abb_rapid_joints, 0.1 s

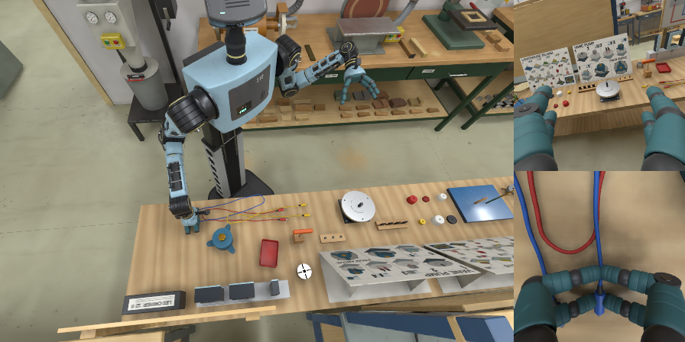R joints -42 0 35 118 24 -82 7, 156 -409 -8, 2 2 -100, 79 -61 0, 0, tips 19 -5 108, 19 6 109, -19 11 108, -19 -10 107. L joints -12 18 62 123 -82 97 -153, 360 400 361, 75 -59 -31, -66 -72 -22, 112, tips 19 66 131, 19 -66 131, -19 -66 131, -19 66 131. Torso joints 873. Base. Camera 589 -459 1051, -35 37 -86, 71 70 1
T_ROB_R: MoveAbsJ [-42.0,-0.1,35.0,117.5,24.3,-81.6,6.5], vmax, fine, tool0;
T_ROB_R: g_MoveTo 0.0;
T_ROB_R: Set_thumb [18.6,-4.6,108.2];
T_ROB_R: Set_index [18.6,6.3,108.7];
T_ROB_R: Set_middle [-18.6,10.8,107.6];
T_ROB_R: Set_ring [-18.6,-10.5,107.3];
T_ROB_L: MoveAbsJ [-12.4,18.3,62.5,123.1,-82.4,96.6,-152.7], vmax, fine, tool0;
T_ROB_L: g_MoveTo 111.7;
T_ROB_L: Set_thumb [18.6,66.1,131.0];
T_ROB_L: Set_index [18.6,-66.1,131.0];
T_ROB_L: Set_middle [-18.6,-66.1,131.0];
T_ROB_L: Set_ring [-18.6,66.1,131.0];
Set_torso [872.8];
Set_base [0.0,0.0,0.0];

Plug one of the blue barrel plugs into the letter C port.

T_ROB_R: MoveAbsJ [-43.0,0.0,36.1,121.5,25.3,-84.9,7.3], vmax, fine, tool0;
T_ROB_R: Set_thumb [18.6,6.3,98.4];
T_ROB_R: Set_index [18.6,-10.5,92.9];
T_ROB_R: Set_middle [-18.6,-5.0,94.8];
T_ROB_R: Set_ring [-18.6,5.3,94.6];
Set_base [0.0,0.2,0.0];
